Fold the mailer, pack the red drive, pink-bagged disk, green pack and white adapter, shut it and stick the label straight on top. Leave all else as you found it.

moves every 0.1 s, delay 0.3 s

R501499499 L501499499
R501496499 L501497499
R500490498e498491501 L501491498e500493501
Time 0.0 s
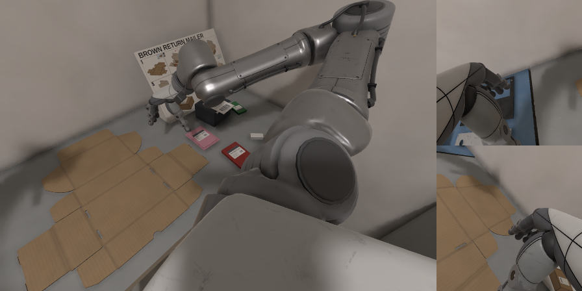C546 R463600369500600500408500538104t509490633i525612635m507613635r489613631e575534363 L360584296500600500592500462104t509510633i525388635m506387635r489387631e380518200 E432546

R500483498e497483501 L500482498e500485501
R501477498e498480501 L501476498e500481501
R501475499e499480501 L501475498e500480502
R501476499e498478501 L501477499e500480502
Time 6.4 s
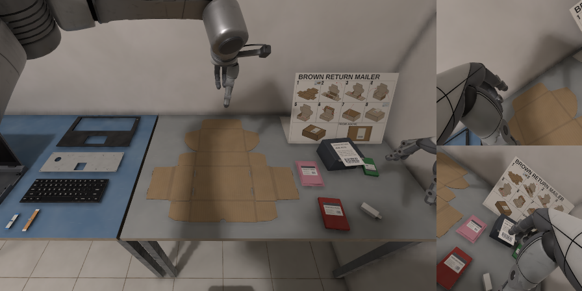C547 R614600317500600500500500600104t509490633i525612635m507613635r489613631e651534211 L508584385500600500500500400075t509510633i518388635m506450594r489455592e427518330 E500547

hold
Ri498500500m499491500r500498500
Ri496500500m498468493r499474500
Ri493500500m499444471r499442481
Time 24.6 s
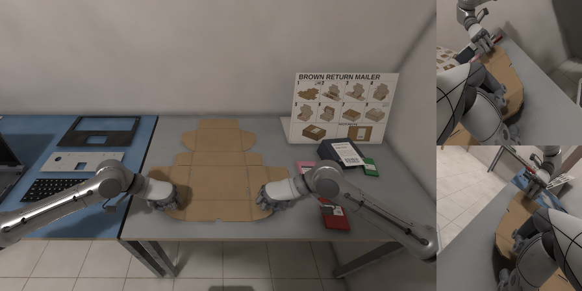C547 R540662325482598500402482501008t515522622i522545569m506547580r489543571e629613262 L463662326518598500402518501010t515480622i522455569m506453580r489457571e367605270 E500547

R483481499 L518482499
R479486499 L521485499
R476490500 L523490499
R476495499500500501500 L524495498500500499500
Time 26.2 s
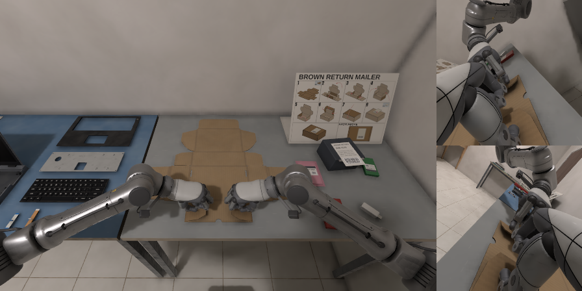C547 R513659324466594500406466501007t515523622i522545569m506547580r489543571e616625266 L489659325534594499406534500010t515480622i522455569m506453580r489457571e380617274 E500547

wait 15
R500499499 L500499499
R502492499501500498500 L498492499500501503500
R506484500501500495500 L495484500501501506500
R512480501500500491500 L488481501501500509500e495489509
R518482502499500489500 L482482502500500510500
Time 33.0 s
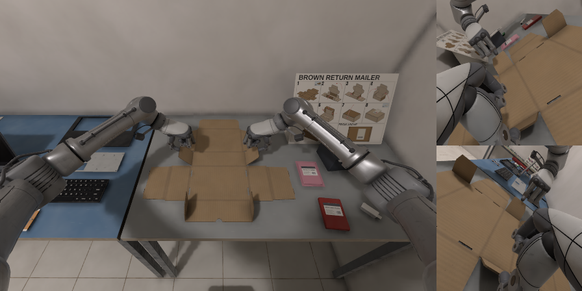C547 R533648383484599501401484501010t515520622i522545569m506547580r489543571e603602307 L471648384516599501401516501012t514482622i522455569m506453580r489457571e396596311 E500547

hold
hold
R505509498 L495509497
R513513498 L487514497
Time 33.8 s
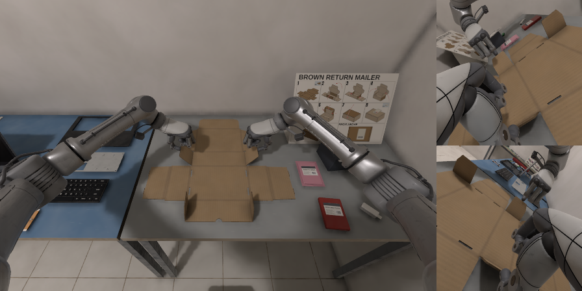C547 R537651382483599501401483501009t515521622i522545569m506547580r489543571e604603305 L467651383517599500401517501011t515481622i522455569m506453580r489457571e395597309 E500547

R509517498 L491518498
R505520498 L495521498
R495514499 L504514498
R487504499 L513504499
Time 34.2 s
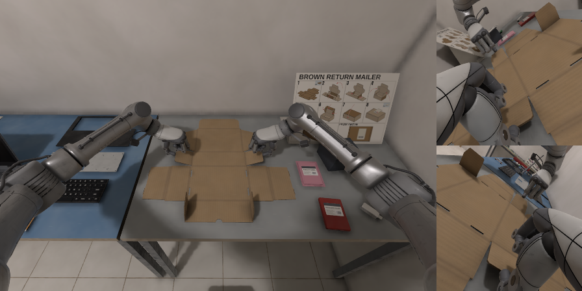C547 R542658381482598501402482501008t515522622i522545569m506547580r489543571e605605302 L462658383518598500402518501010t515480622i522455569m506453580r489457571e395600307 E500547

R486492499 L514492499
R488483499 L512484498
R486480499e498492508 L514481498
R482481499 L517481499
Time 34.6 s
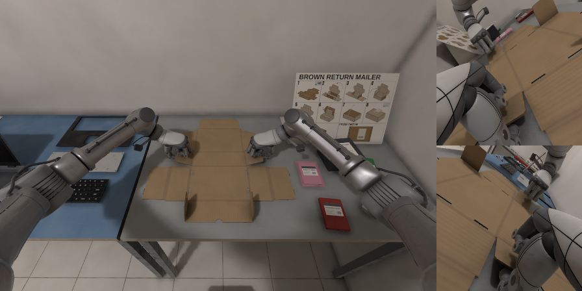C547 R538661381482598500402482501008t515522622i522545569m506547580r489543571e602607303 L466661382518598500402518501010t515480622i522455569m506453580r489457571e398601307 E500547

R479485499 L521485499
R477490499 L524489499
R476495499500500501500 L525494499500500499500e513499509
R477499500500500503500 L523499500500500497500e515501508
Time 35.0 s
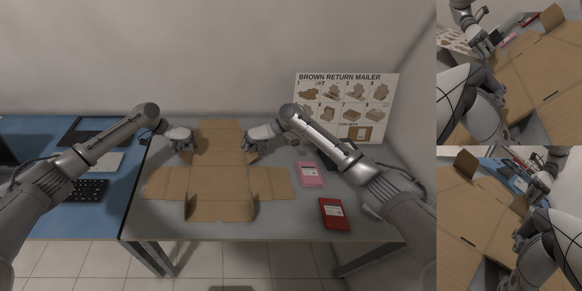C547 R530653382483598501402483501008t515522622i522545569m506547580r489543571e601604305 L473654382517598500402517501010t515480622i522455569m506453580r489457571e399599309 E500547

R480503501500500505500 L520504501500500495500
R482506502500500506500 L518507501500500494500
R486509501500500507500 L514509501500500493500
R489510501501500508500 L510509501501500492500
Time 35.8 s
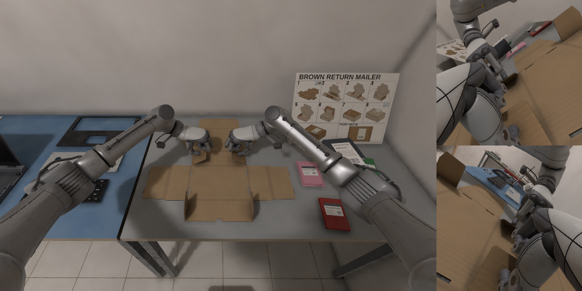C547 R515657383469595501405469501008t515522622i522545569m506547580r489543571e591609307 L489657384531595500405531501010t515480622i522455569m506453580r489457571e409604311 E500547

R499504499 L500504499
hold
hold
hold
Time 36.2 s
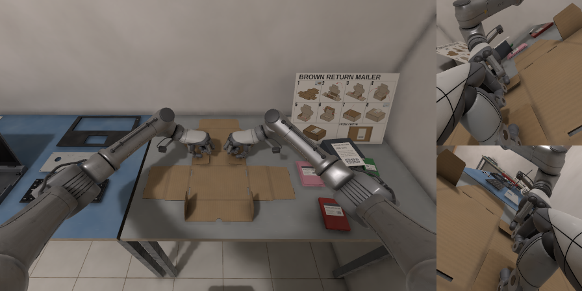C547 R514660383466594500406466501007t515523621i522545569m506547580r489543571e589611307 L490660384534594500406534501008t515478621i522455569m506453580r489457571e411606311 E500547

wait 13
R500499499 L500500498
R503492499500500498500 L498493498500500502500
R506484498500500494500 L495485498500500505500
R512480496500500491500 L488480497500499509500
R518481495500500490500 L482480495500500511500
R523485496500500492500 L477485495500500508500
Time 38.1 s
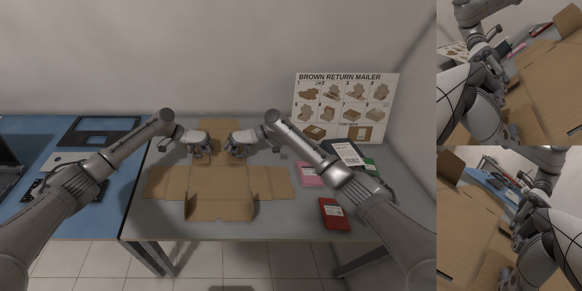C547 R515658383468595500405468501007t515523622i522545569m506547580r489543571e591609307 L489658384532595499405532501009t515479622i522455569m506453580r489457571e409604311 E500547

R527489496500500495500 L473490496500500505500
R535493491500500497500 L464493492e476491492
R542494485 L458493486
R544495482 L456494482
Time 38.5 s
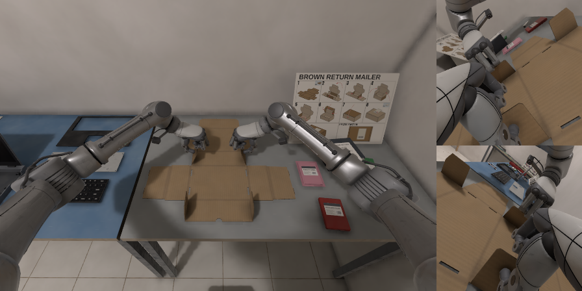C547 R524651382481598501402481501007t515523622i522545569m506547580r489543571e599604306 L480652382519598500402519501009t515479622i522455569m506453580r489457571e400599311 E500547

R543496480e530494481 L456495480
R540501475 L459500475
R537505470 L463505470
R535507467 L465507467
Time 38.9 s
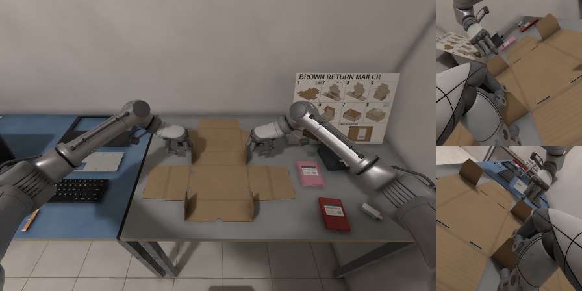C547 R542649376483598501402483501007t515523622i522545569m506547580r489543571e614603297 L462649377518598500402518501009t515479622i522455569m506453580r489457571e385596302 E500547

R533508466 L467509467
R530514468 L471514468
R524519472 L476519472
R513513483 L486513483e492500488
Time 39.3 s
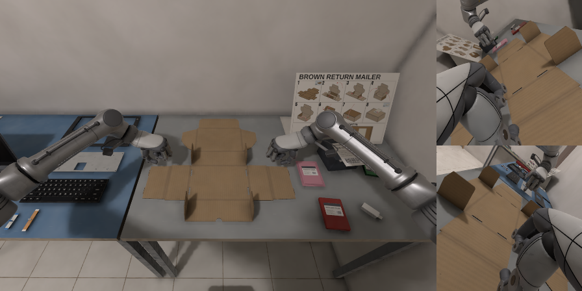C547 R558651363483598501402483501007t515523622i522545569m506547580r489543571e627603283 L445651364518598500402518501009t515479622i522455569m506453580r489457571e372596288 E500547

hold
R500500500
L500500500
hold
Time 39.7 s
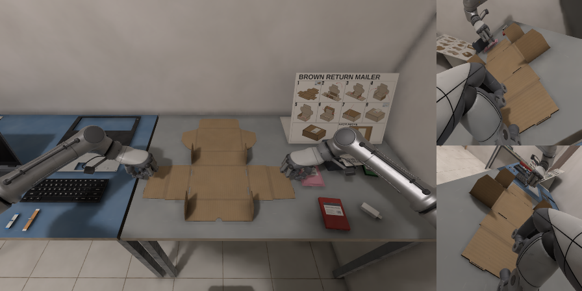C547 R567657353482598501402482501007t515523622i522545569m506547580r489543571e631604275 L437657355518598500402518501009t515479622i522455569m506453580r489457571e367596281 E500547

hold
R500498498 L500498498
R500498497 L500498497
R500498498
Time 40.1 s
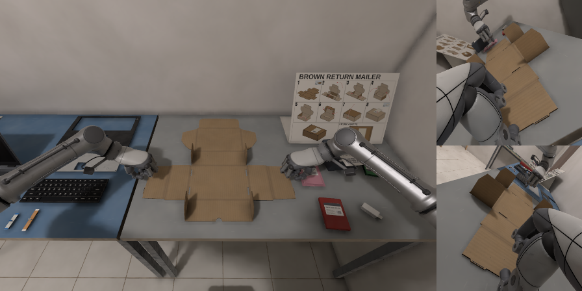C547 R567657353483598500402483501007t515523622i522545569m506547580r489543571e631604275 L437657355518598500402518501009t515479622i522455569m506453580r489457571e367596281 E500547

hold
hold
R500508501 L500507501
R500516503 L501515502
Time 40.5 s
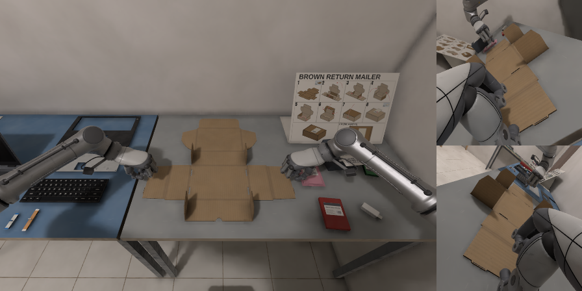C547 R567656353483598500402483501007t515523622i522545569m506547580r489543571e631603275 L437656354518598500402518501009t515479622i522455569m506453580r489457571e367596280 E500547

R500516502 L501515501
R500511500 L500510500
R500505499 L500505498
R499501499 L501501498
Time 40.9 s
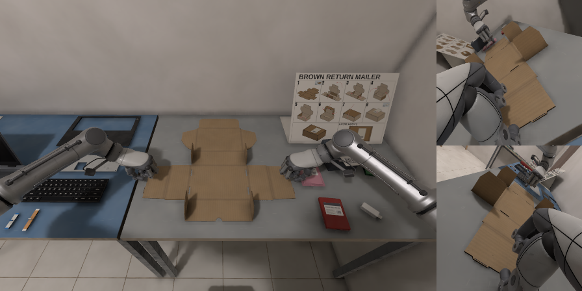C547 R567661354482598500402482501007t515523622i522545569m506547580r489543571e629606276 L437661355518598499402518501009t515479622i522455569m506453580r489457571e369598281 E500547

R495501499 L504500499
R492501499 L508500500
R491501499 L509500499
R493500499 L507499499
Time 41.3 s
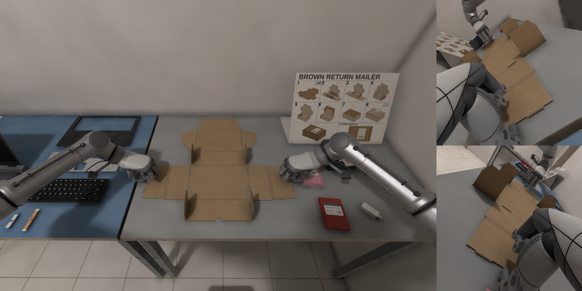C547 R566663354483599500401483501007t515523621i522545569m506547580r489543571e628606276 L437663355518598500402518501009t515479622i522455569m506453580r489457571e369599281 E500547

R494497499 L505496499
R495493499 L504493499
R495488499 L504488500
R495484499 L505484499
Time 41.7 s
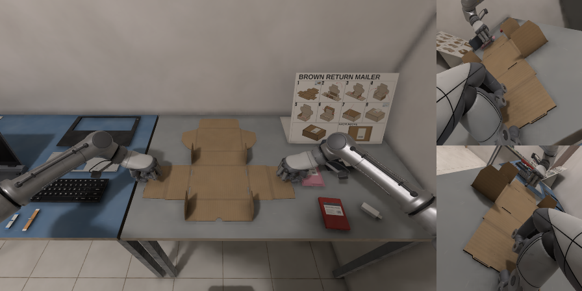C547 R564663354484599500401484501010t515520622i522545569m506547580r489543571e628607277 L439662355517599500401517501012t514482623i522455569m506453580r489457571e370599282 E500547

R493481498 L508480499
R490479498 L511478499
R485479499 L515478499
R482480499 L518480499
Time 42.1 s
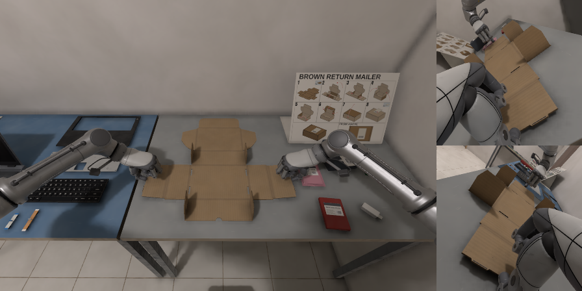C547 R563657354483599500401483502012t514518624i522545569m506547580r489543571e629604277 L440657355517599500401517501014t514484624i522455569m506453580r489457571e368597282 E500547

R478483499 L521483499
R477487499 L522487499
R484494499 L516493499
hold
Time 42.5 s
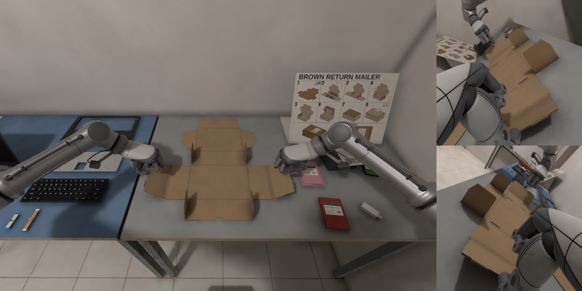C547 R558648355484599501401484502011t514519623i522545569m506547580r489543571e629602280 L446648356517599500401517500013t514483623i522455569m506453580r489457571e368594285 E500547

R497502498
R498502498
hold
R500503498 L500503498
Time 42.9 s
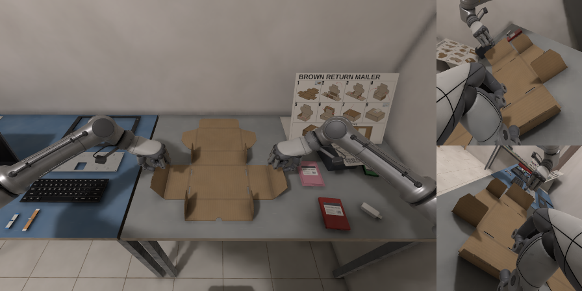C547 R553645355484599501401484501008t515522621i522545569m506547580r489543571e628602281 L450645356517599500401517501010t515480622i522455569m506453580r489457571e369594286 E500547

R507507498 L493507498
R515512498 L486511498
R517516498 L483515498
R516518498 L483518498
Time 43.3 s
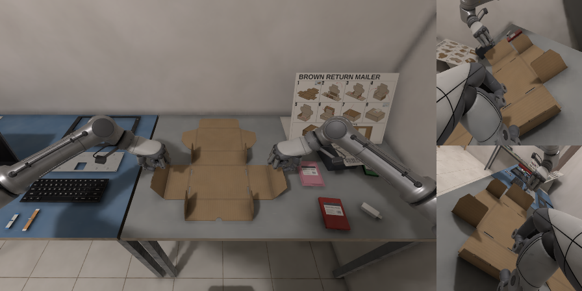C547 R554645355483599501401483501008t515522621i522545569m506547580r489543571e629602281 L450645355517599500401517501010t515480622i522455569m506453580r489457571e369594286 E500547

R515517498 L485517499e500503496
R513516498 L487516499e500501498
R510520499 L490520499e503506498
R505523499 L495524499
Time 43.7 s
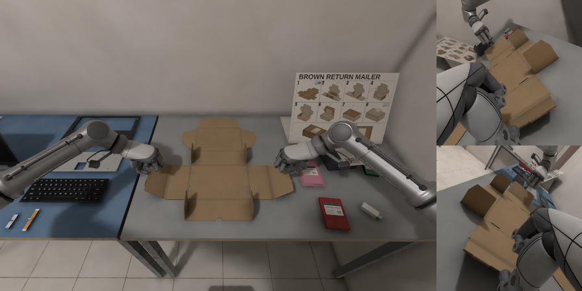C547 R561652354483599500401483501009t515521622i522545569m506547580r489543571e630603277 L442652355518598500402518501011t515481622i522455569m506453580r489457571e368595283 E500547

R493516499 L506517499
R483504499 L516504499
R482487499 L519487499
R484473499 L517473499
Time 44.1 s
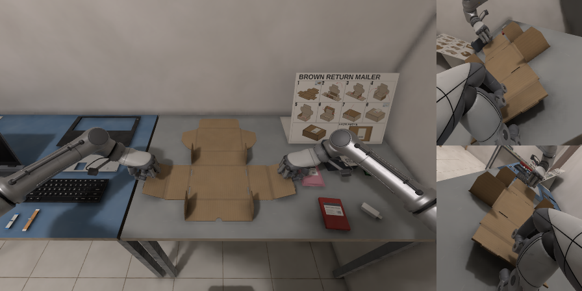C547 R564661354482598500402482501008t515522622i522545569m506547580r489543571e628607276 L439661355518598499402518501010t515480622i522455569m506453580r489457571e370599282 E500547

R483469499 L517468498
R480470499 L520470498
R478472499 L522472500
R476474499e496493514 L524474500
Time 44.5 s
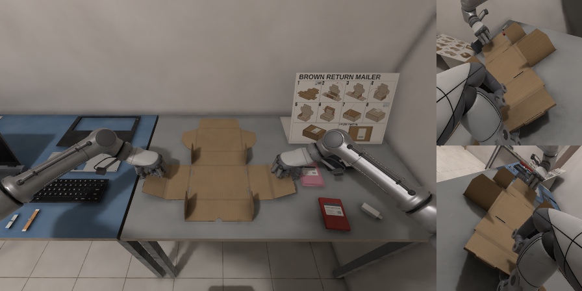C547 R557655354483599500401483501008t515522622i522545569m506547580r489543571e627605279 L447654355518598500402518501010t515480622i522455569m506453580r489457571e370597284 E500547

R474476499 L526476499
R472478499 L528478498
R470480499 L530481498
R469483499 L531483499
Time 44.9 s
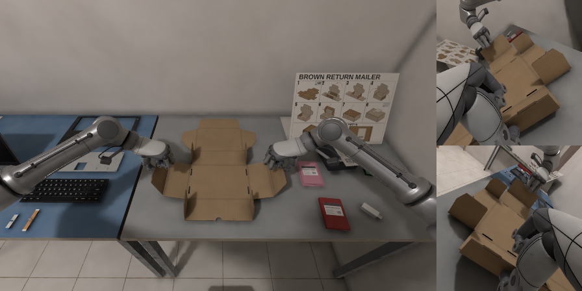C547 R547643354483599500401483501009t515521622i522545569m506547580r489543571e626602284 L457643355517598500402517501011t515480622i522455569m506453580r489457571e372594289 E500547

R467487499 L533486499
R469489499 L531490498
R481494499 L519494498
R497498499 L503497499
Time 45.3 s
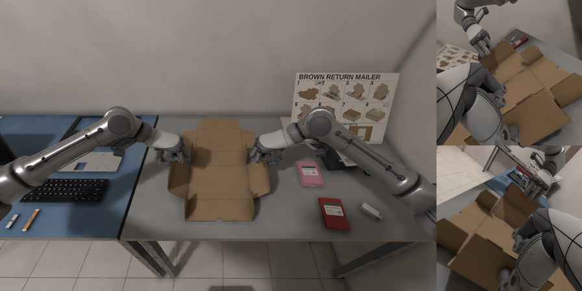C547 R533635354483599500401483501009t515521622i522545569m506547580r489543571e620602291 L470635355518598499402518501010t515480622i522455569m506453580r489457571e378594296 E500547

R518500499 L483500499
R535502499 L465503499
R542506498 L457506499
R543509498 L457509499
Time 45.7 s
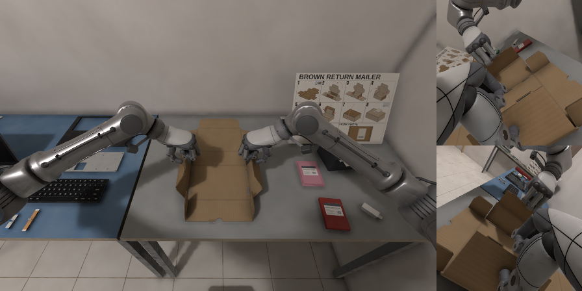C547 R528633354483599500401483501008t515522622i522545569m506547580r489544571e620602292 L476633354518598500402518501010t515480622i522455569m506453580r489457571e378594297 E500547

R540509499500500499500 L460508500500500501500
R538503500500500498500 L463503500500500503500
R533487499500500495500 L468488499500500506500e487479497
R526474499499500492500 L474474499500500508500
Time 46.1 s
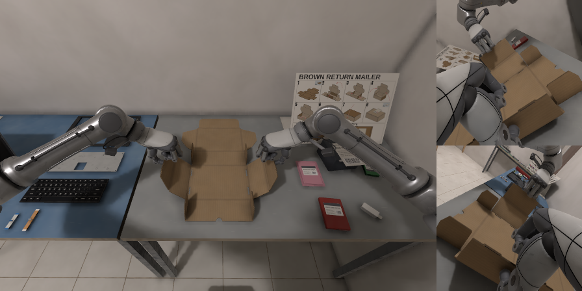C547 R546636354482598501402482501008t515522622i522545569m506547580r489543571e629599284 L457636355518598500402518501010t515480622i522455569m506453580r489457571e370592288 E500547

R514479499499500494500 L485479499
R504492499 L495492499
hold
L500499500500500501500
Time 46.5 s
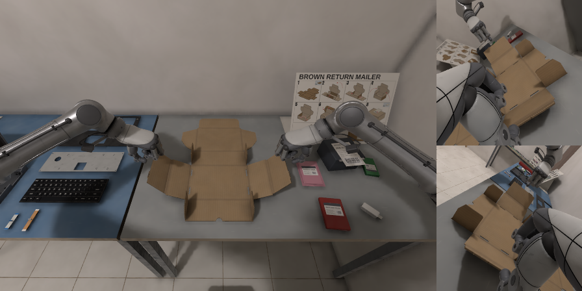C547 R559630354490599501401490501008t515522622i522545569m506547580r489543571e634592283 L444630355510600501400510501010t515480622i522455569m506453580r489457571e364583287 E500547

hold
hold
Lt500497500
L500500499t500498502i500506513
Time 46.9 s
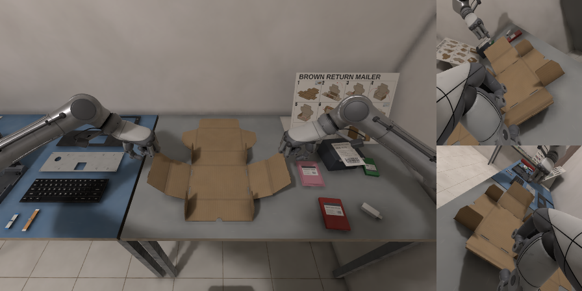C547 R560629354491600500400491502008t515522622i522545569m506547580r489544571e634591283 L444629355509600500400509501010t515480622i522455569m506453580r489457571e364582287 E500547

Lt498507508i500500543
Lt496518512i499469564
Lt494529508i496431550
Li498440523
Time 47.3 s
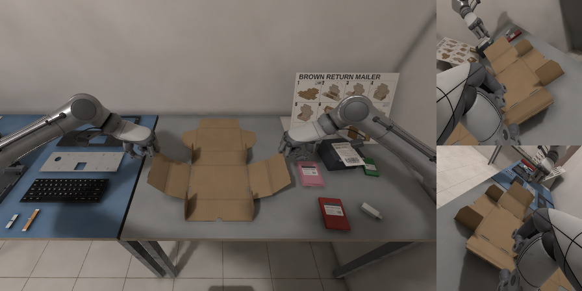C547 R560629354491600500400491501008t515522622i522545569m506547580r489544571e634591283 L444629355509600500400509501005t515478624i522459577m506453580r489457571e364583287 E500547

Lt498514499i495464500
Li497487497
hold
Rt500502501
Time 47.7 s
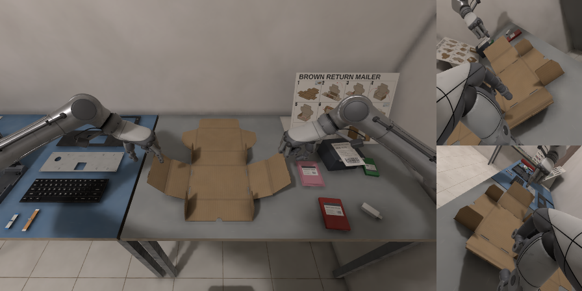C547 R560629354491600500400491501008t515522622i522545569m506547580r489544571e634591283 L444629355509600500400509501066t509507634i519397637m506453580r489457571e364583287 E500547

Ri500497505
Rt499497506i500495531
Rt497484511i500516558
Rt495475511i497559559
